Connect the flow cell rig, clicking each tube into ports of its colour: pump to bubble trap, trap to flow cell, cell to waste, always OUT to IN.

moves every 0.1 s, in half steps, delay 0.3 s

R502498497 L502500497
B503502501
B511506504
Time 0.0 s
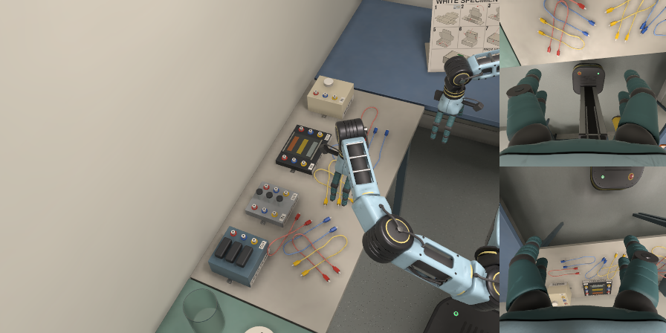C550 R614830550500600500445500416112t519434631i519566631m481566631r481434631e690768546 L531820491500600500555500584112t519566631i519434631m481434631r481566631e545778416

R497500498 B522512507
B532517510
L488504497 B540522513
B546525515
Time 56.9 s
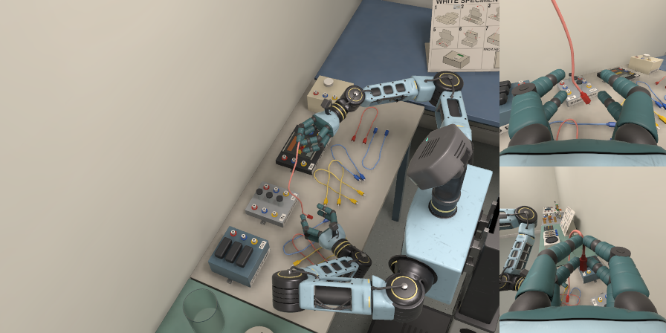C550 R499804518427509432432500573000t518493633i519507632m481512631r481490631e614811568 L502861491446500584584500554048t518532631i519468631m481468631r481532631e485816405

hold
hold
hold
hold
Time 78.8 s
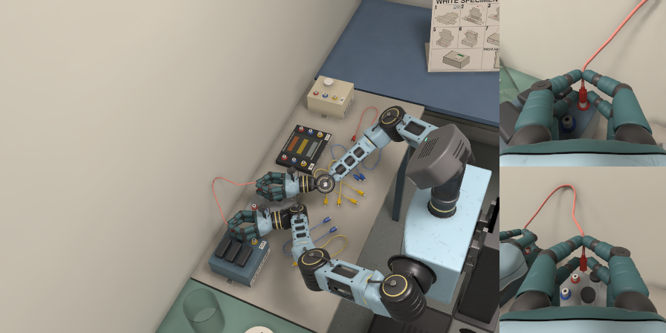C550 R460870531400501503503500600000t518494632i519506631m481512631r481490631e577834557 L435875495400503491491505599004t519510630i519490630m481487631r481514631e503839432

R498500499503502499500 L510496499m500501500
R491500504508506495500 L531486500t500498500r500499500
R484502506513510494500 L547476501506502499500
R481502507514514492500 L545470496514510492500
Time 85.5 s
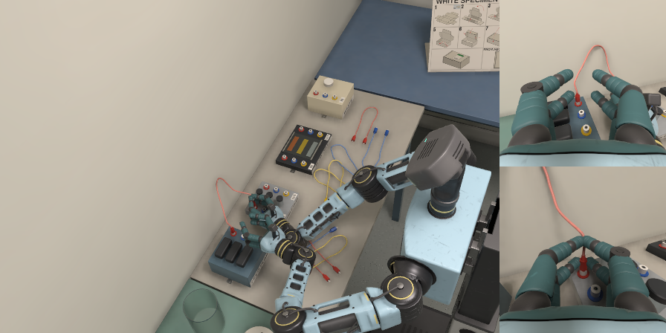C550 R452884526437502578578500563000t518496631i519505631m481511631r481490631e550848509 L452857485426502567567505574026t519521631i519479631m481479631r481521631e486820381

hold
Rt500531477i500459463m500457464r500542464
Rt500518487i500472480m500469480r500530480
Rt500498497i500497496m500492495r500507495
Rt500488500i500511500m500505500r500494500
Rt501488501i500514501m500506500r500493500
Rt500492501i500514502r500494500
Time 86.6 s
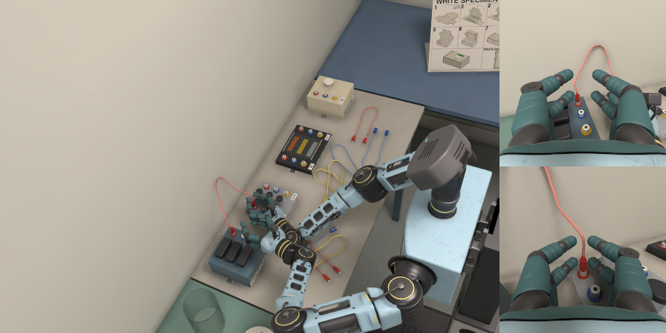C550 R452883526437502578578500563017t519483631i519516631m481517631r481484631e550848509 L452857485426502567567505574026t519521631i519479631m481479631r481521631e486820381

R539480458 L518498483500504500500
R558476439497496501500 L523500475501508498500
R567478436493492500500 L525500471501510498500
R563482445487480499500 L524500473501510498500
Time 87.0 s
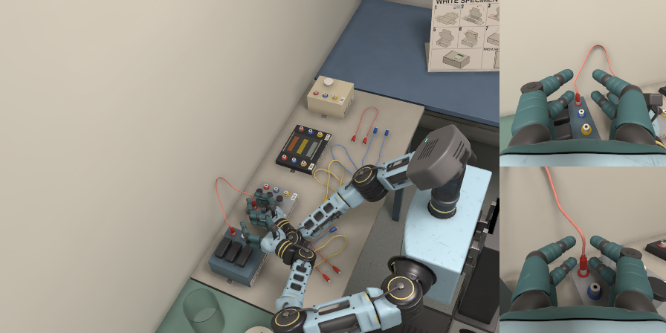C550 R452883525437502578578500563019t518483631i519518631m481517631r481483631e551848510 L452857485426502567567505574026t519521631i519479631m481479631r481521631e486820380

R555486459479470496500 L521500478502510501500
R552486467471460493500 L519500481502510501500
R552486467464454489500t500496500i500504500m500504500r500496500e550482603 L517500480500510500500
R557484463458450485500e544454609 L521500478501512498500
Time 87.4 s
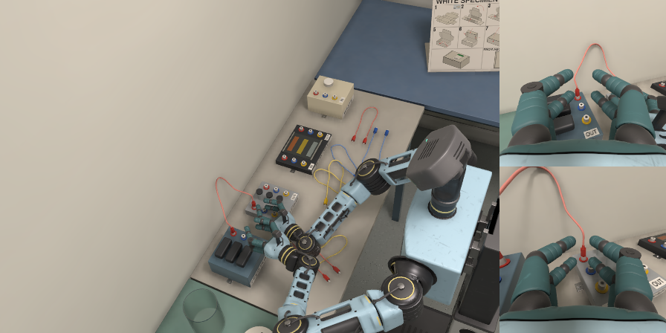C550 R461880515435504576576502565018t518483631i519517631m481517631r481483631e555850519 L455857481429502570570504571026t519521631i519479631m481479631r481521631e487819375

R564486460454450480500r500497500e542438605 L523502475503514499500
R571488460446458473500e543432596 L527504472503516499500
R579490465442470468500e541432581 L529506473502516501500
R584492473439488461500 L529506473500516500500
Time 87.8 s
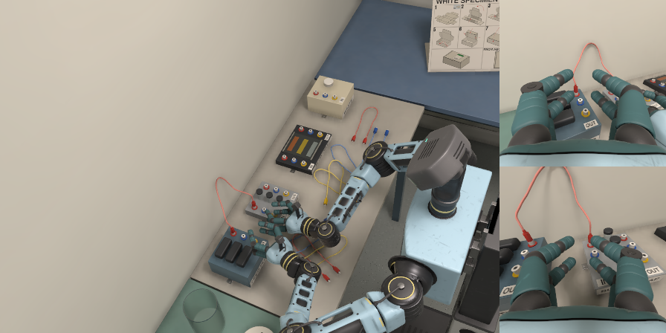C550 R470878508418522553556513582023t518480631i519519631m481519631r481480631e563848536 L459858477434502575575504566026t519521631i519479631m481479631r481521631e489819369

R585494486443504456500 L529506476501516498500
R583498496450520449500 L527506479501516498500
R578500507457530444500 L526508481503514499500
R572502513467536441500 L525508483503514499500
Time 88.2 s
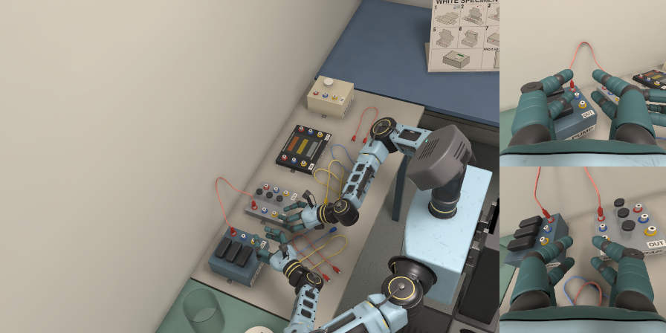C550 R481877502415545528543530585026t518479631i519521631m481520631r481479631e570837550 L463858473440501580580503560026t519521631i519479631m481479631r481521631e492818362

R571504519474538436500 L525508483501514498500
R570506521481538433500 L526508486501512498500
R572506525485536431500 L529508485501512498500
R578510531485532431500e493480503 L531510484502512501500e515510476
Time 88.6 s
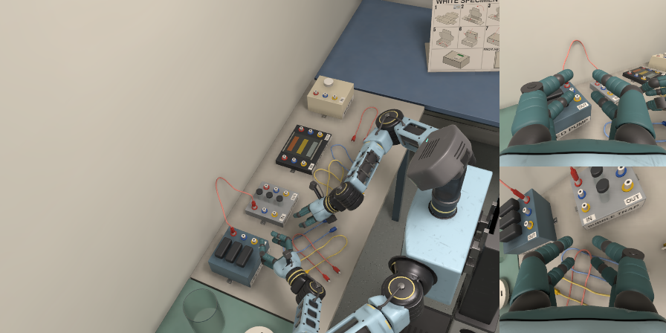C550 R496877502438576519565536567026t518479631i519521631m481521631r481479631e573834554 L468860469448501585585501552026t519521631i519479631m481479631r481521631e495818357

R584516535480526438500e514480516 L532512483502514501500
R584530535472518454500 L535512482502512501500
R573538530472512470500 L533510485501510498500
R548536518479506484500 L526508488
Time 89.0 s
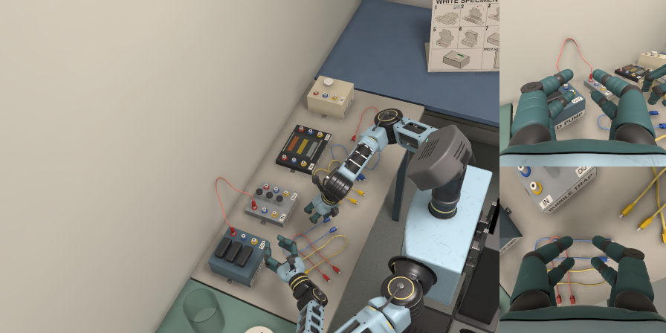C550 R509879506476595519587513548026t518479631i519521631m481521631r481479631e571832554 L472861466454501589589500546026t519521631i519479631m481479631r481521631e498819354

R525528509 L516504494500504500500
R508516503
hold
hold
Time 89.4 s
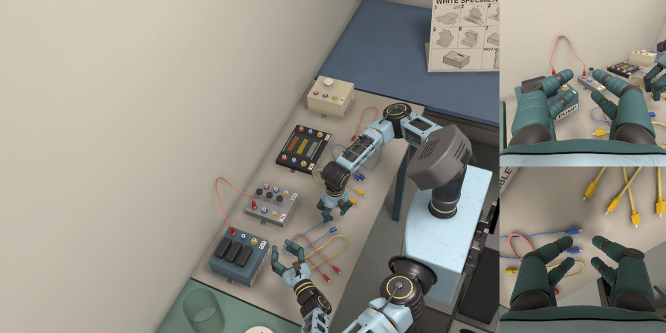C550 R520884510497600507591500540026t518479631i519521631m481521631r481479631e579831558 L477863464459500591591500541026t519521631i519479631m481479631r481521631e500820350

R503500499
hold
hold
hold
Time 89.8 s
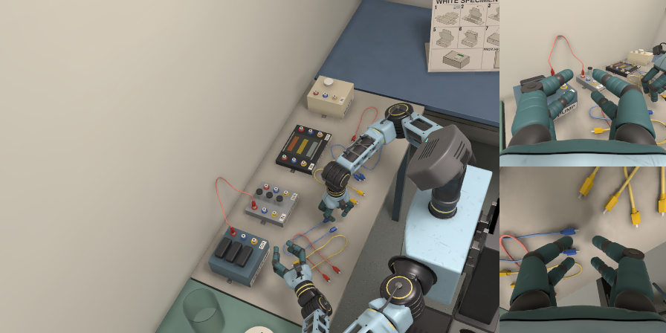C550 R522887511499600505592499540026t518479631i519521631m481521631r481479631e580832559 L478864463460500592592500540026t519521631i519479631m481479631r481521631e501820350

hold
R501500498
hold
hold
R500500500 L501500498
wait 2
L503498499
B500495500
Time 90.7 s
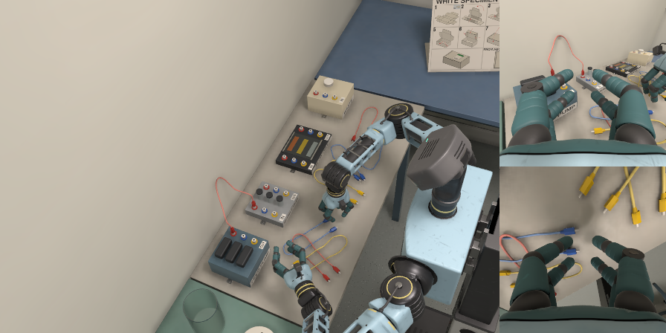C550 R522887511499600505592499540026t518479631i519521631m481521631r481479631e580832559 L478864463460500592592500540026t519521631i519479631m481479631r481521631e501820350

B500484500
B500470501
B500457501
B500448500
B500442500
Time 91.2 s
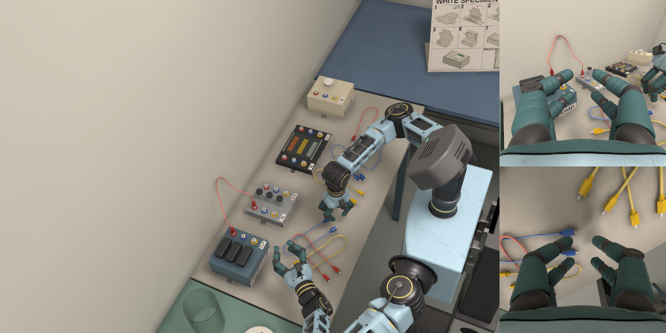C550 R522887512499600505592499540026t518479631i519521631m481521631r481479631e581832561 L479864464460500592592499540026t519521631i519479631m481479631r481521631e502819353

B500440501
B500440501
B500444501
B500450501
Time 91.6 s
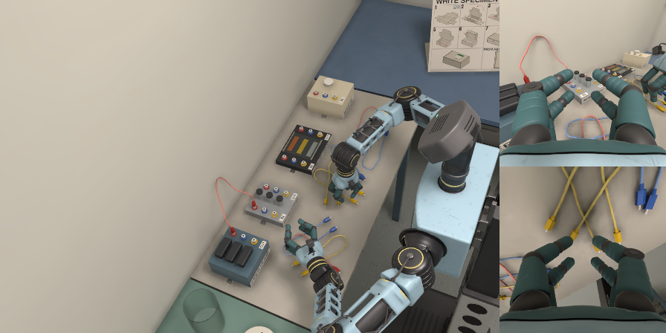C550 R531887530499600505592499540026t518479631i519521631m481521631r481479631e591832581 L488864482460500592592500540026t519521631i519479631m481479631r481521631e512820372

B500460500
R500498496 B500472500
B500485500
hold
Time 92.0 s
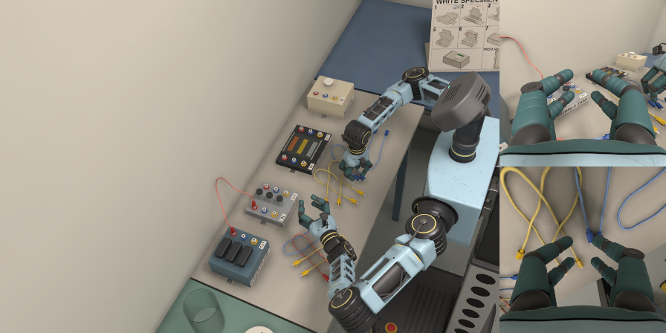C550 R544887555498600504591500540026t518479631i519521631m481521631r481479631e602832602 L501864507460500592592500540026t519521631i519479631m481479631r481521631e524819394

hold
hold
hold
hold
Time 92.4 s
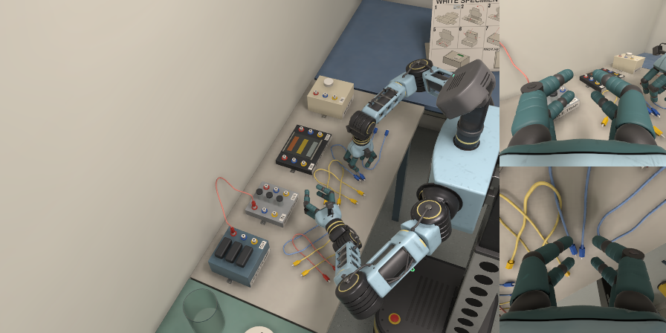C550 R548887562498600504591500540026t518479631i519521631m481521631r481479631e605832610 L504864514460500592592500540026t519521631i519479631m481479631r481521631e527819401

hold
hold
hold
R498510518500504500500
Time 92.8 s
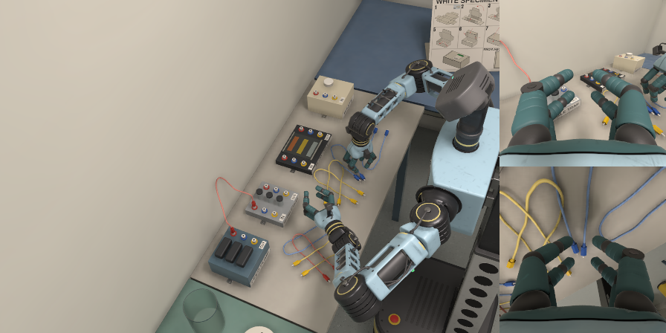C550 R547887561499600505591499540026t518479631i519521631m481521631r481479631e605832609 L504864513460500592592500540026t519521631i519479631m481479631r481521631e527819401

R495522537500506500500
R494534553499508502500
R494540553499508502500
R497540538
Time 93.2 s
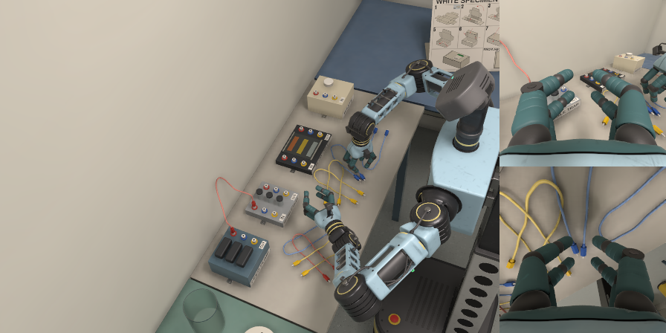C550 R547887561499600505592499540026t518479631i519521631m481521631r481479631e606832610 L504864513460500592592500540026t519521631i519479631m481479631r481521631e527819401

R499536521500504500500
R500528507
R501520503
R495510497
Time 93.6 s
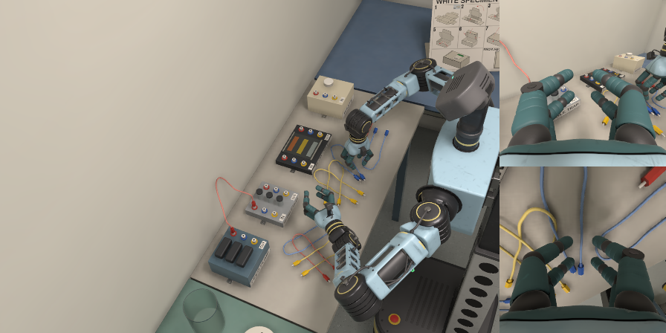C550 R546894570499600504593500536026t518479631i519521631m481521631r481479631e610833611 L504864514460500592592500540026t519521631i519479631m481479631r481521631e527819401

R489504495
R482500491
R481500493
R495498497
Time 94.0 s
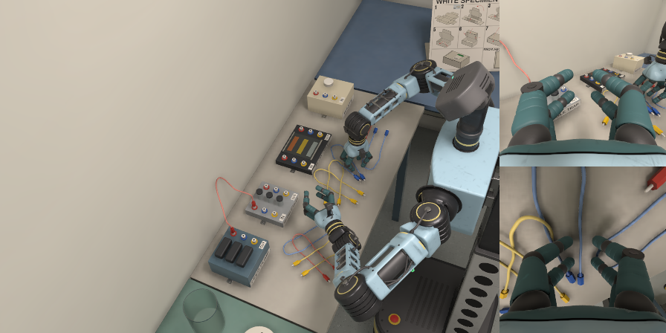C550 R545898571499600504594499535026t518479631i519521631m481521631r481479631e610834610 L504864514460500592592500540026t519521631i519479631m481479631r481521631e527819401

R512498503
hold
R512500503
R506500502
